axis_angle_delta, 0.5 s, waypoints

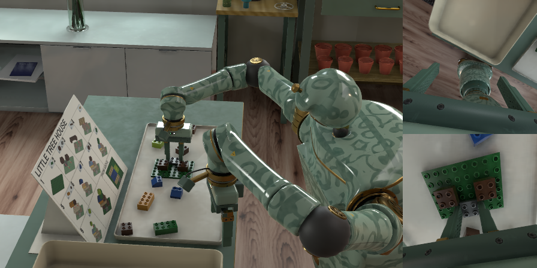R 476 -477 821, 0 1 -100, 96 -28 0, 30. L 462 164 1059, 0 0 -100, 0 -100 0, 110. Base. Camera 720 1307 2002, -16 -84 -52, -98 18 1

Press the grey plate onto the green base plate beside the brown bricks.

right position: 0.0 0.2 -0.3; rotation: -0.61 -0.78 0.14 0.1; gripper: 0.0
left position: 0.0 0.0 0.0; rotation: 0.99 -0.04 -0.10 0.3
base: 0.0 0.1 0.0
